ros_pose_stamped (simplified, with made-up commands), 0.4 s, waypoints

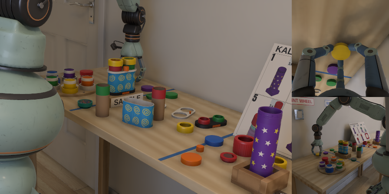R 534 195 29, 0 1 -100, 97 -24 0, 44, tips 0 -28 145, 27 16 146, -27 16 146. Base. Camera -523 -990 451, 66 68 -30, 73 -68 6
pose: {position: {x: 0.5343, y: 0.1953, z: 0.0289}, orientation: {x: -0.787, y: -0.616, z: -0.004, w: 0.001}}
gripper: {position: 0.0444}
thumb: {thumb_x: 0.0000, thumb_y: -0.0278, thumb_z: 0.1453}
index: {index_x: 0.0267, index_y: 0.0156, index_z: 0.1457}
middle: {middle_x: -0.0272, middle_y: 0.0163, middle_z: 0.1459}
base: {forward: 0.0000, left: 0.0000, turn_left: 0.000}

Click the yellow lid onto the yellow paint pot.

pose: {position: {x: 0.4963, y: 0.1981, z: 0.0780}, orientation: {x: -0.787, y: -0.616, z: -0.003, w: 0.001}}
gripper: {position: 0.0295}
thumb: {thumb_x: 0.0000, thumb_y: 0.0032, thumb_z: 0.1291}
index: {index_x: -0.0122, index_y: -0.0067, index_z: 0.1197}
middle: {middle_x: 0.0118, middle_y: -0.0066, middle_z: 0.1189}
base: {forward: -0.0001, left: 0.0000, turn_left: 0.000}
